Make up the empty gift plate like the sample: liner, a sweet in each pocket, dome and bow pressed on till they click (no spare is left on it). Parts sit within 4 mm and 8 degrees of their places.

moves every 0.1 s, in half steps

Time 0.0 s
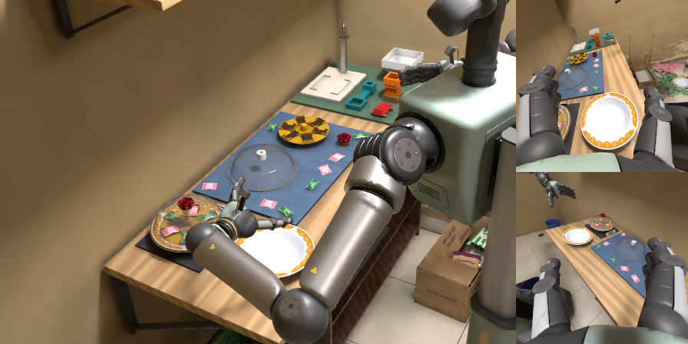C535 R592726659408529475469482593126t500425645i523574647m500574647r477574647e703733624 L484744568549521584578532446126t500576645i523426647m500426647r477426647e503719452

R501498499 L501498499
Ri500503499r500503499
Ri500511495r500511495
Ri500517491r500517491
Ri500519489r500519489
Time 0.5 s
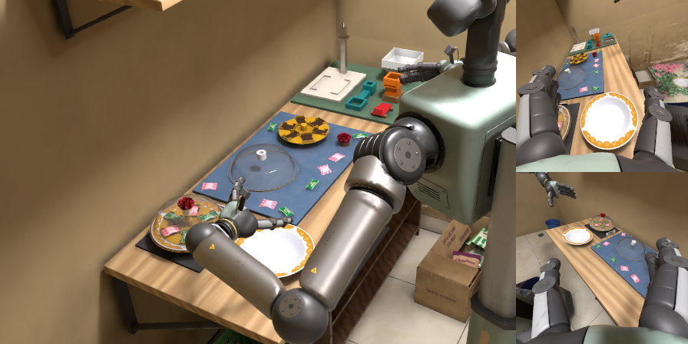C535 R592726659408529475469482593126t500425645i523586641m500574647r477586641e703732625 L484744568549521584578532446126t500576645i523426647m500426647r477426647e503719452

Ri500516489r500516489
Ri500512491r500512491
Ri500508493r500508493
Ri500505496r500505496
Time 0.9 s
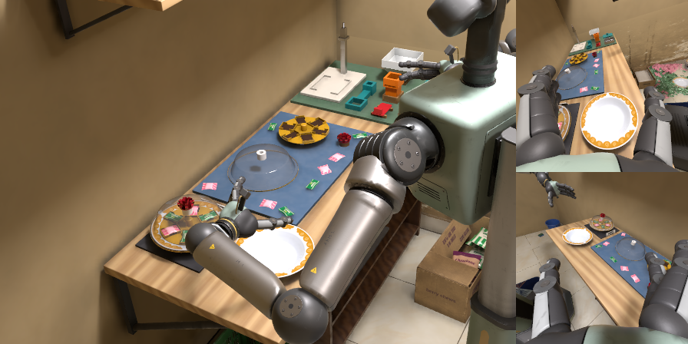C535 R592726659408529475469482593126t500424645i523601630m500574647r477601630e703732625 L484744568549521584578532446126t500576645i523426647m500426647r477426647e503719452

hold
R501494499 L501494499
R501482499e500484500 L501482499e500484500
R501466499e500466500 L501466499e500466500
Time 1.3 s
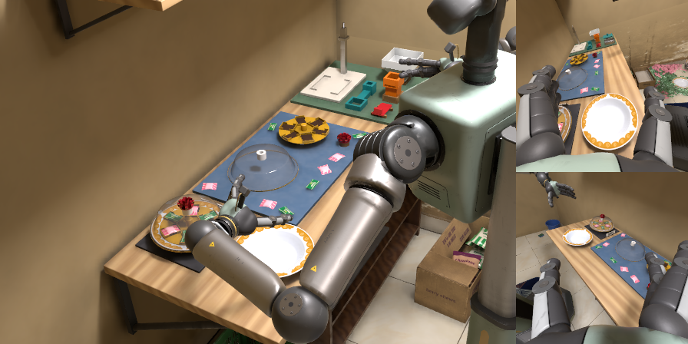C535 R592723659408529475469482593126t500424645i523603629m500574647r477603629e703731625 L484741568549521584578532446126t500576645i523426647m500426647r477426647e503718452

R503454497e500456500 L503454497e500458500
R503450497e500456503 L503450497e500458500
R501452499e500458503 L501450499e500458500
R501458499e499460501 L501458499e499458501
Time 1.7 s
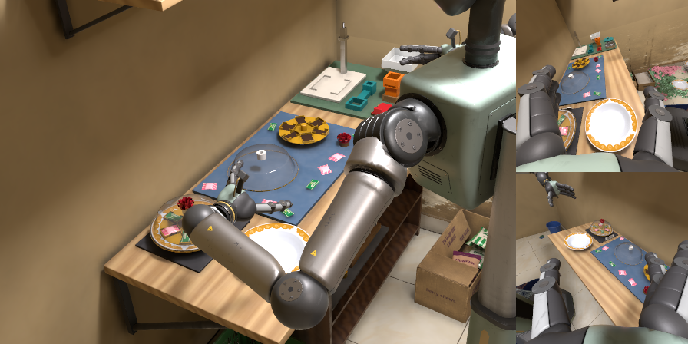C535 R592712659408529475469482593126t500424645i523603629m500574647r477603629e703722625 L484731568549521584578532446126t500576645i523426647m500426647r477426647e503709452

R501458499e500458500 L501458499e500458500
R501458499e500458500 L501458499e500458500
R501456499e500458500 L501456499e500458500
R501464499e500460497 L501464499e499458501
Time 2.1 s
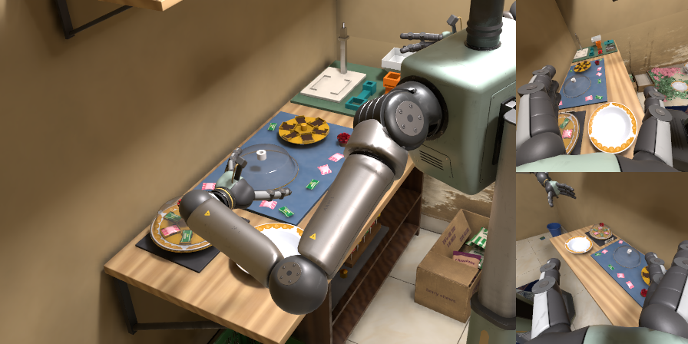C535 R592703659408529475469482593126t500424645i523603629m500574647r477603629e703713625 L484722568549521584578532446126t500576645i523426647m500426647r477426647e503700452

R501480499e500470494 L501478499e499466501
hold
hold
hold
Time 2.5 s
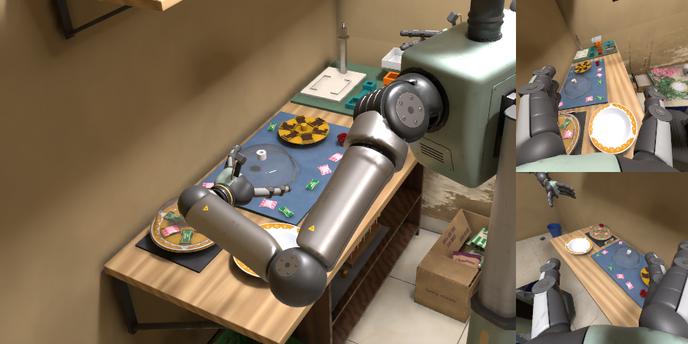C535 R592702659408529475469482593126t500424645i523603629m500574647r477603629e703709624 L484721568549521584578532446126t500576645i523426647m500426647r477426647e503695452

R504496499
hold
B500500503
B499501512
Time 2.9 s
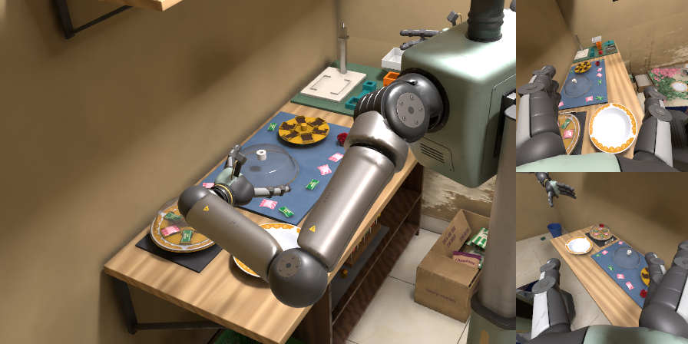C535 R592702659408529474468482593126t500424645i523603629m500574647r477603629e703709625 L484720567549521585578532447126t500576645i523426647m500426647r477426647e503695452

B499501524
B498502537
B497503548
B497503557
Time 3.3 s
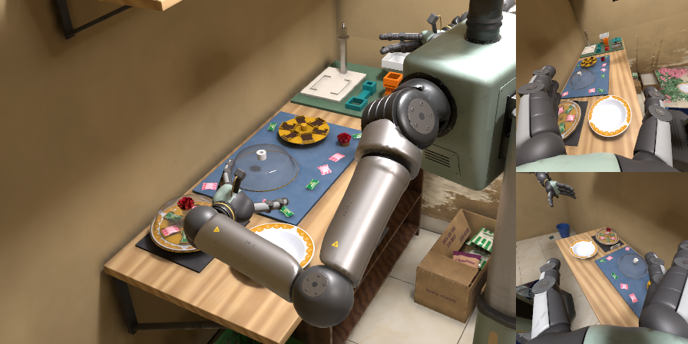C535 R580702656411529465459482589126t500424645i523603629m500574647r477603629e694709633 L481720554540521589583532455126t500576645i523426647m500426647r477426647e513695440

B496503565
B496504571
B496504574
B496504577
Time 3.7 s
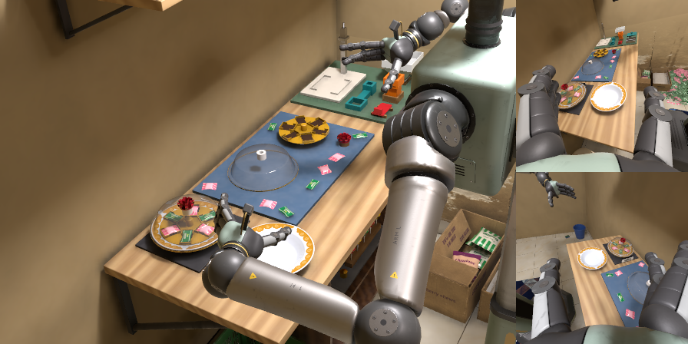C535 R553702643422529445439482577126t500424645i523603629m500574647r477603629e672709647 L481721521517521596592532476126t500576645i523426647m500426647r477426647e535695421

B495504575
B496504571
B496503566
B497503558
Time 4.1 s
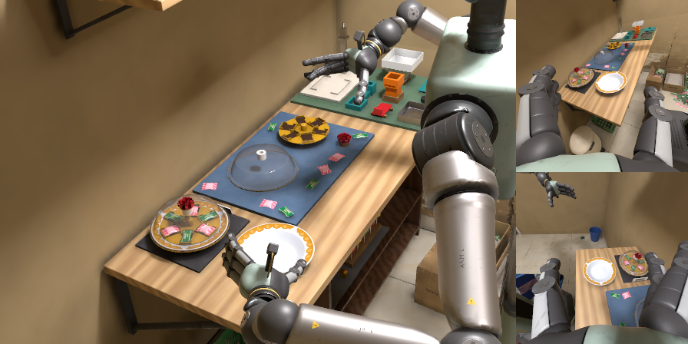C535 R532702627436529429424482562126t500424645i523603629m500574647r477603629e647709656 L488721492497521598595532496126t500576645i523426647m500426647r477426647e563695406

B497502550
B498502538
B498501526
B499501513
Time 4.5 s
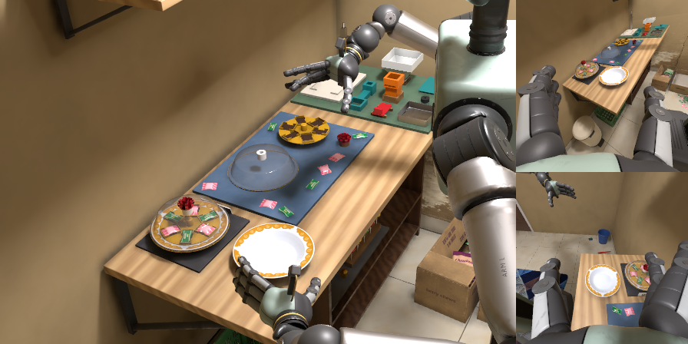C535 R523702617443529423418482554126t500424645i523603629m500574647r477603629e632709659 L494721479487521597595532506126t500576645i523426647m500426647r477426647e580695400

hold
hold
hold
hold
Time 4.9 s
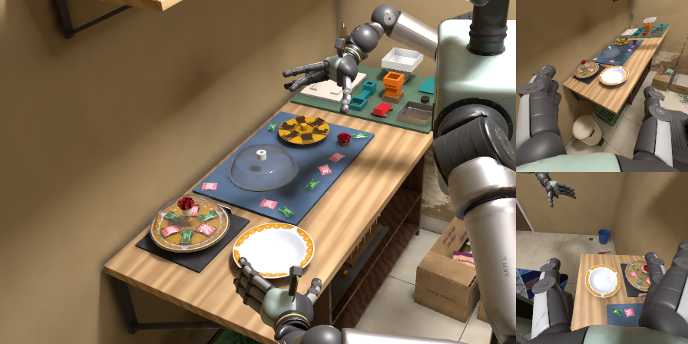C535 R523702618443529423418482554126t500424645i523603629m500574647r477603629e631709659 L494721479487521597595532506126t500576645i523426647m500426647r477426647e580695399

hold
R494502511500506503500t500502500m500498500
R482506528498514504500t500505500m500495500
R470510547498524507500t500508500m500492500
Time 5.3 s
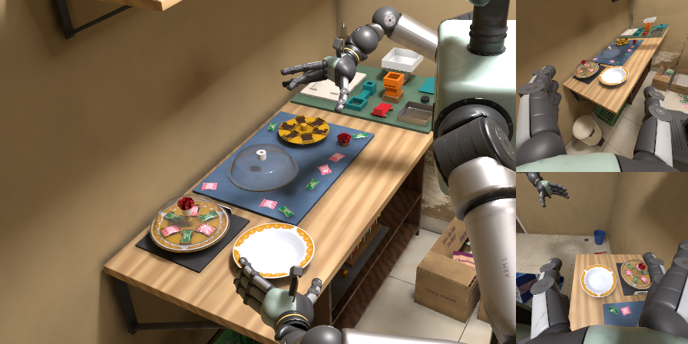C535 R520703622437528427422481560124t500428645i523603629m500570647r477603629e632710658 L494720479487521597595532506126t500576645i523426647m500426647r477426647e580695400

R461514564500532508500t500510500m500490500
R452520584500540508500t500510500m500490500
R451526596497546508500t500509499m500490499
R453530605496550507500t500507499m500490499
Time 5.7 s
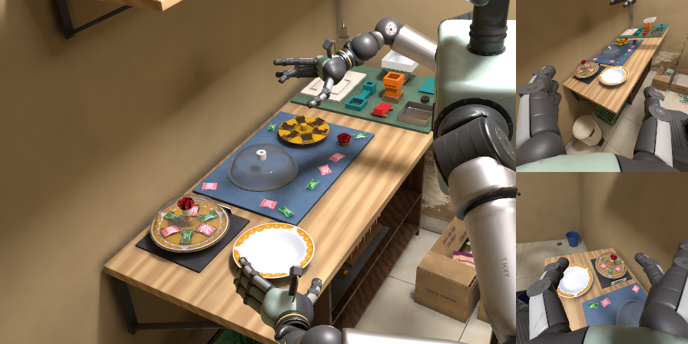C535 R510707638419523446442478578102t500438645i523603629m500558647r477603629e633716651 L494720479487521597595532506126t500576645i523426647m500426647r477426647e580695400

R457532606496550504500t500506500m500489500
R463536609496550501500t500506500m500489500
R469540609493550498500t500507500m500489500
R474546610493550496500t500508500m500489500
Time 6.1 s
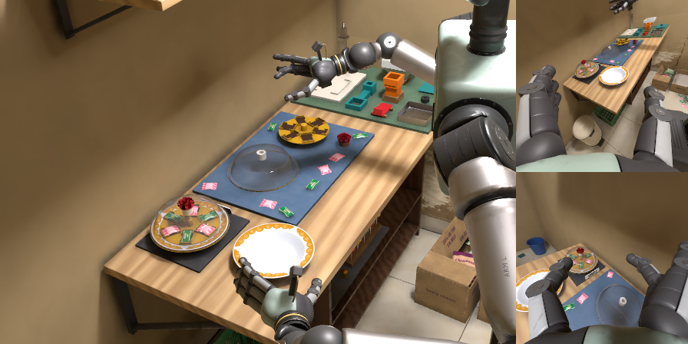C535 R500716666404520482478482596080t500446645i523603629m500543646r477603629e631723644 L494720479487521597595532506126t500576645i523426647m500426647r477426647e580695400

R480550610493552496500t500509500m500489500
R488554607492552494500t500509500m500488500
R494556605490550490500t500509500m500488500
R498562603489550488500t500509500m500488500
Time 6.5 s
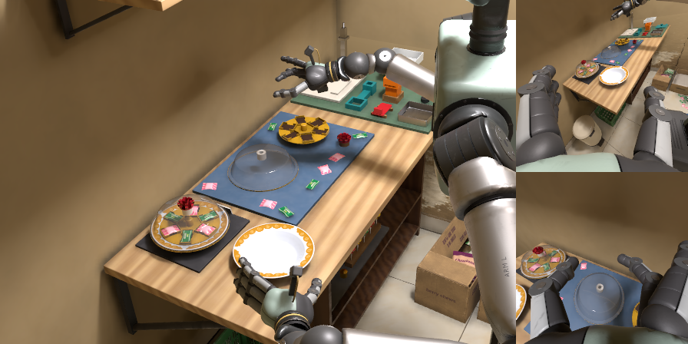C535 R497728690405526516514488598057t500456645i523603629m500530647r477603629e627729638 L494720479487521597595532506126t500576645i523426647m500426647r477426647e580695400

R504566603488550487500t500509500m500495500e471518484
R511572597486550485500t500509500m500495500e468516486
R517576594486550483500t500510500m500496500e462516486
R522580584485550481500t500511500e458514490
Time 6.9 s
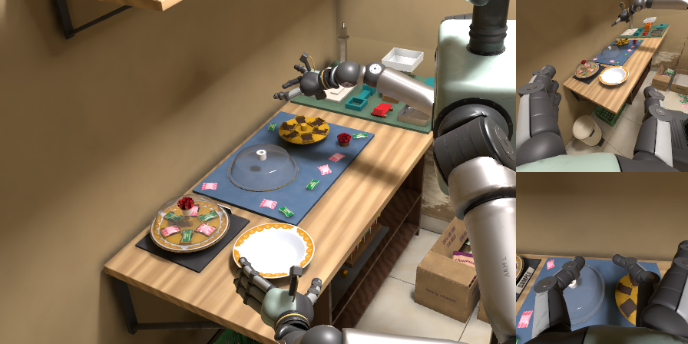C535 R500745712420540545547495588040t500466645i523603629m500523647r477603629e619733635 L494720479486521597595532506126t500576645i523426647m500426647r477426647e581695400

R527584581482552478500t500512500
R533588573481550477500t500507498i500498502m500489497r500498502
R538590566479550475500t500502499i500499500m500499500r500499500
R542590556479550475500t500503500i500500499m500502501r500500499e449494518
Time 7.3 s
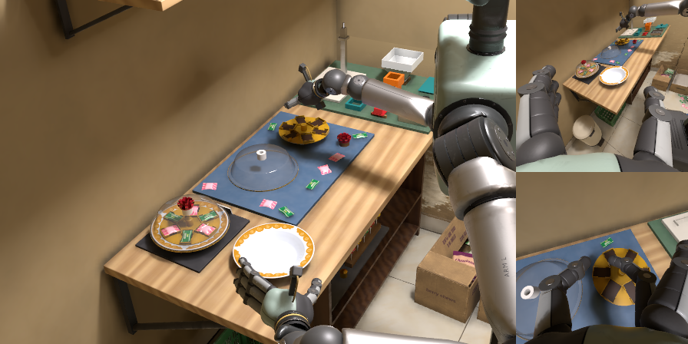C535 R507766728449560562576496565027t500474644i523601630m500518646r477601630e609734635 L494720479486521597595532506126t500576645i523426647m500426647r477426647e581695400

R542586548479546475500i500501499r500501499e450486525
R539572535481540477500
R533554524484532480500m500501500
R524534513489522486500
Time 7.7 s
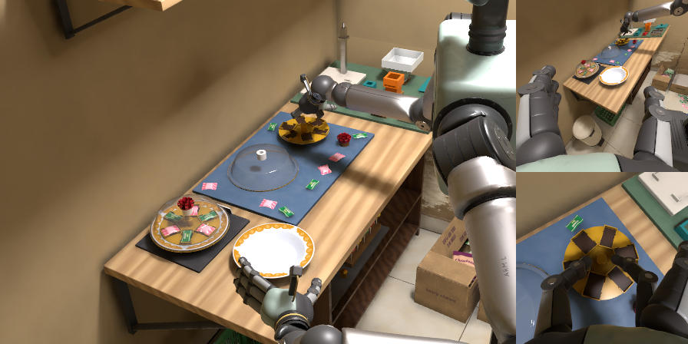C535 R515781735477574563589490544028t500476645i523603629m500522647r477603629e599732640 L494721479487521597595532506126t500576645i523426647m500426647r477426647e581695400

R514520506495514491500
R507508502
hold
hold
hold
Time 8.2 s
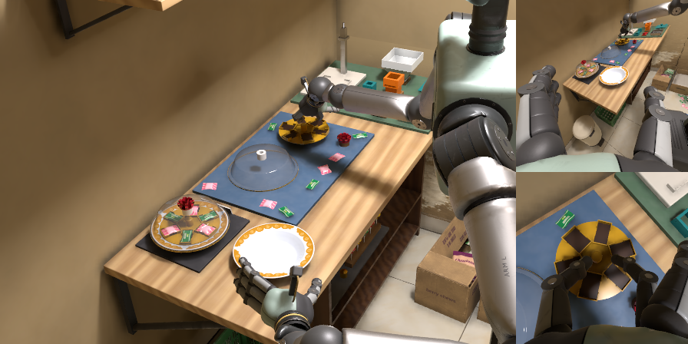C535 R517783735482576563591489540028t500476645i523603629m500522647r477603629e596731641 L494720479487521597595532506126t500576645i523426647m500426647r477426647e581695400

hold
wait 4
R493502510
R484510515
R487528512
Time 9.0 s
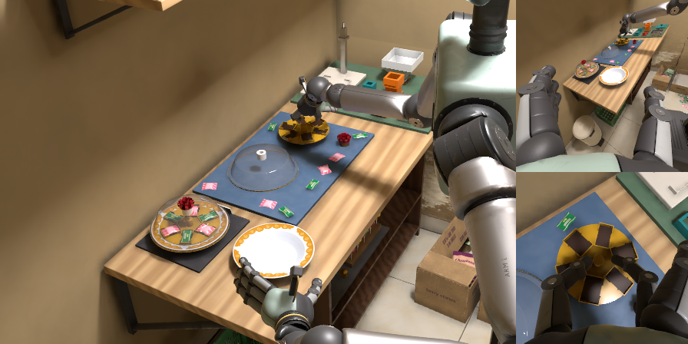C535 R515784737482576563591489540028t500476645i523603629m500522647r477603629e593730642 L494720479487521597594532506126t500576645i523426647m500426647r477426647e581695400

R494544505
R501542501
R503526500
R504512499
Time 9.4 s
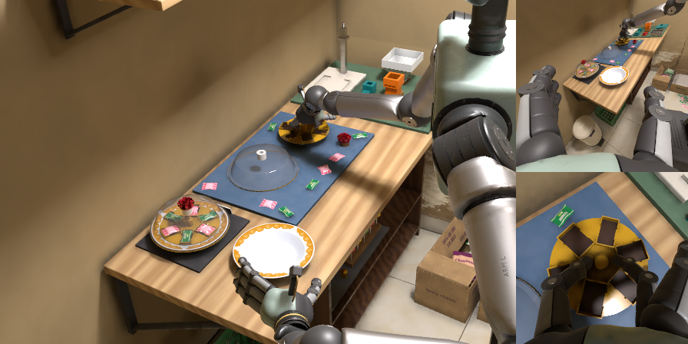C535 R514793738482576563591489540028t500476645i523603629m500522647r477603629e590729642 L494720479487521597595532506126t500576645i523426647m500426647r477426647e581695400

hold
hold
Rt500502500m500498500
Rt500505500m500495500
Rt500505500m500495500
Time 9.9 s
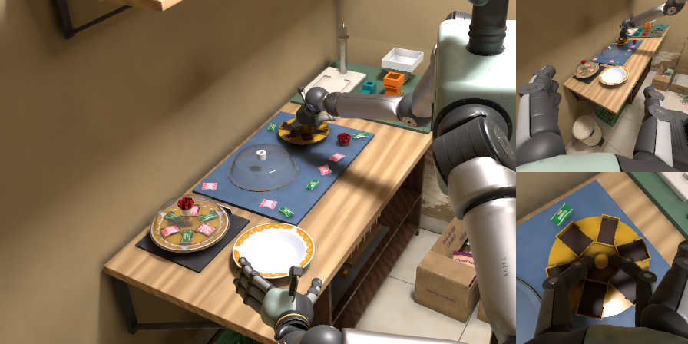C535 R514793738482576563591489540023t500479645i523603629m500519647r477603629e590729642 L494721479487521597595532506126t500576645i523426647m500426647r477426647e581695400

Rt500505500m500495500
Rt500505500m500495500
Rt500502499m500496499
Rt500504498i500495504m500492497r500495504
